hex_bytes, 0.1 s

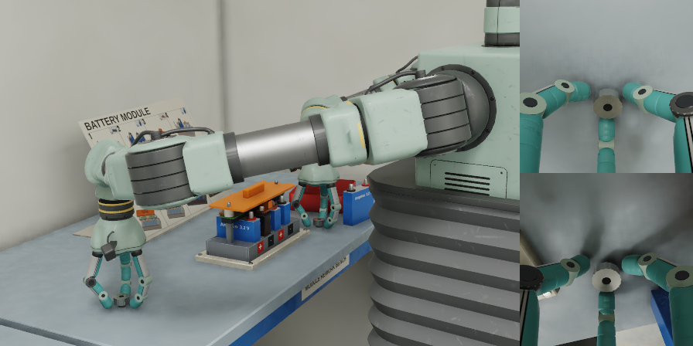R 125 515 1679, 0 100 0, 98 0 18, 37, tips 0 -27 146, 23 13 146, -23 14 147. L -253 516 1245, 0 100 0, -86 0 -51, 37, tips 0 26 146, 23 -13 146, -23 -13 146. Base. Camera 1392, -1 23 97, 100 2 0

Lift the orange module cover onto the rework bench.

8038067877FE7FF855BBE8008008008008008008008008007F77E677C800800800BBF800800800800800800800800800800800800
